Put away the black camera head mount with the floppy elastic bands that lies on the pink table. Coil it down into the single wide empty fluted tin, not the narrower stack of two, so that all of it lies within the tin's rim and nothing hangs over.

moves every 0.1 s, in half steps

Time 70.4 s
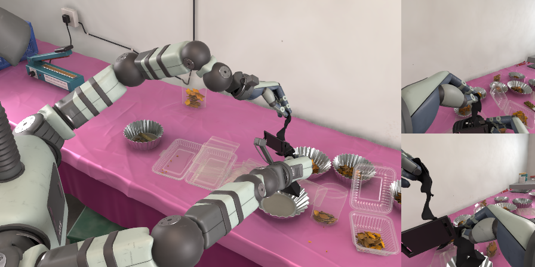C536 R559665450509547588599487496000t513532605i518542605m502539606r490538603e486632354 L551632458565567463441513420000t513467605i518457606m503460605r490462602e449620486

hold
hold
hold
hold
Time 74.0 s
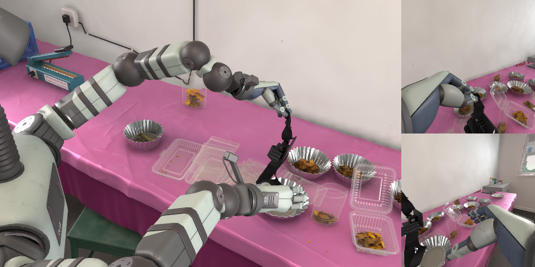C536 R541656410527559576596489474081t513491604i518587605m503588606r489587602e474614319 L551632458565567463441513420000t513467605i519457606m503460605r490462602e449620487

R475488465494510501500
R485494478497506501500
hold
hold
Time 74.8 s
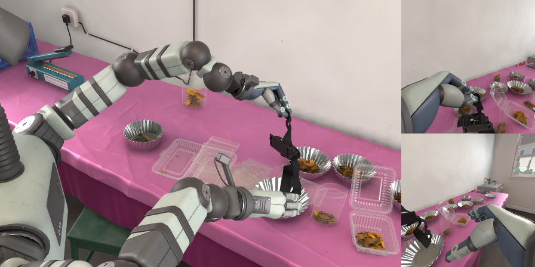C536 R537655404530561573595489470081t513490603i518588604m503589605r489590602e471612317 L551632458565567463441513420000t513467605i519457606m503460605r490462602e449620486

hold
hold
hold
hold
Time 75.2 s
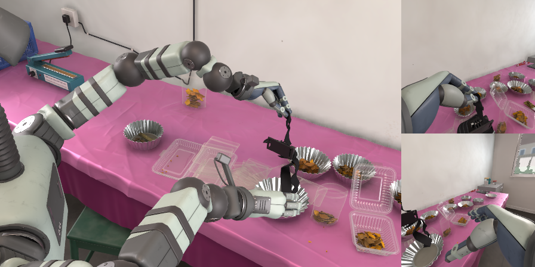C536 R537655404530561573595489470081t513490603i518588604m503589605r489590602e471612317 L551632458565567463441513420000t513467605i519457606m503460605r490462602e449620486

hold
hold
hold
hold
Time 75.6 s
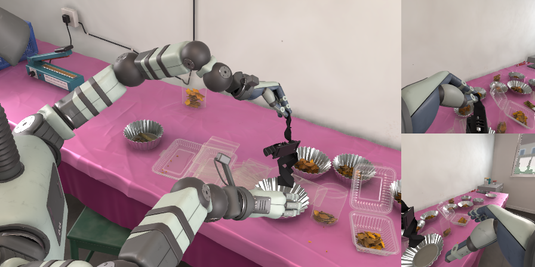C536 R537655404530561573595489470081t513490603i518588604m503589605r489590602e471612317 L551632458565567463441513420000t513467605i519457606m503460605r490462602e449620486

hold
hold
hold
hold
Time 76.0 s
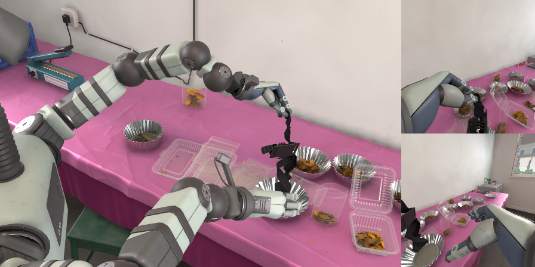C536 R537655404530561573595489470081t513490603i518588604m503589605r489590602e471612317 L551632458565567463441513420000t513467605i519457606m503460605r490462602e449620486

hold
hold
hold
hold
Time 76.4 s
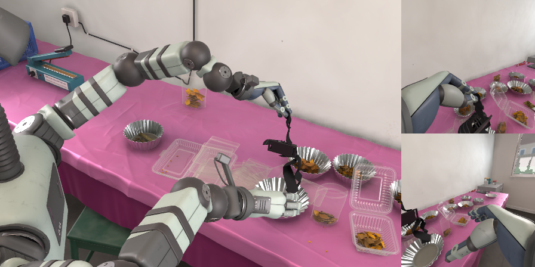C536 R537655404530561573595489470081t513490603i518588604m503589605r489590602e471612317 L551632458565567463441513420000t513467605i519457606m503460605r490462602e449620486

hold
hold
hold
hold
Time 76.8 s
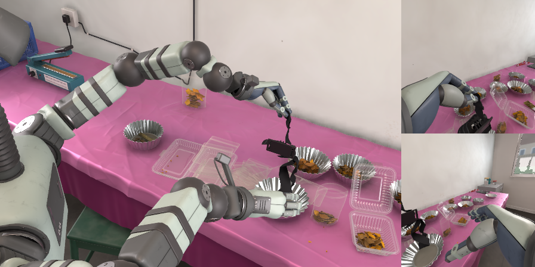C536 R537655404530561573595489470081t513490603i518588604m503589605r489590602e471612317 L551632458565567463441513420000t513467605i519457606m503460605r490462602e449620486

hold
hold
hold
hold
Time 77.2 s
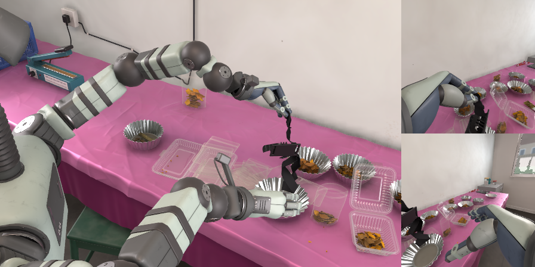C536 R537655404530561573595489470081t513490603i518588604m503589605r489590602e471612317 L551632458565567463441513420000t513467605i519457606m503460605r490462602e449620486

hold
hold
hold
hold
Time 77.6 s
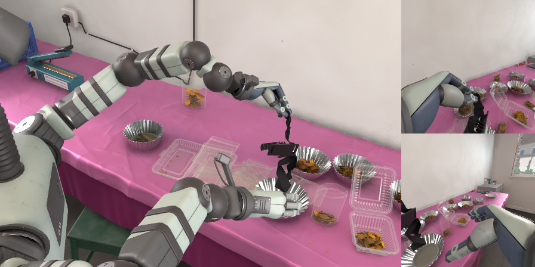C536 R537655404530561573595489470081t513490603i518588604m503589605r489590602e471612317 L551632458565567463441513420000t513467605i519457606m503460605r490462602e449620486

hold
hold
hold
hold
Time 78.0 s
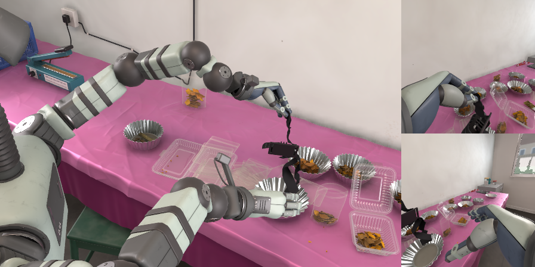C536 R537655404530561573595489470081t513490603i518588604m503589605r489590602e471612317 L551632458565567463441513420000t513467605i519457606m503460605r490462602e449620486

hold
hold
hold
hold
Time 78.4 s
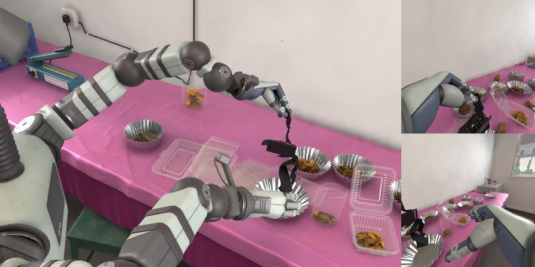C536 R537655404530561573595489470081t513490603i518588604m503589605r489590602e471612317 L551632458565567463441513420000t513467605i519457606m503460605r490462602e449620486

hold
hold
hold
hold
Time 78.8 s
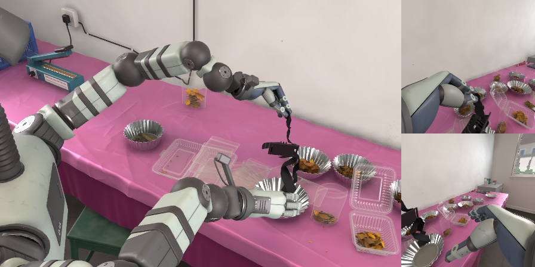C536 R537655404530561573595489470081t513490603i518588604m503589605r489590602e471612317 L551632458565567463441513420000t513467605i519457606m503460605r490462602e449620486

hold
hold
hold
hold
